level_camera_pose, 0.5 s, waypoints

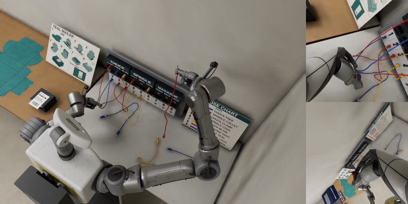R 179 946 766, -76 18 62, 44 85 29, 1, tips 17 37 122, 19 60 123, 7 48 68, -11 47 60. L -214 1585 979, 84 55 4, 48 -70 -52, 12, tips 16 -31 122, 18 -71 123, 7 -47 80, -11 -44 71. Base. Camera 1715, 7 84 54, 100 -8 0
R545736442424518562544585529001t500500500i500500500m500500500r500500500 L446896495584555504548430448012t500500500i500500500m500500500r500500500 B500500500

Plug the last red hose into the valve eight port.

R545736442424518562544585529000t497507497i501494497 Li499500500
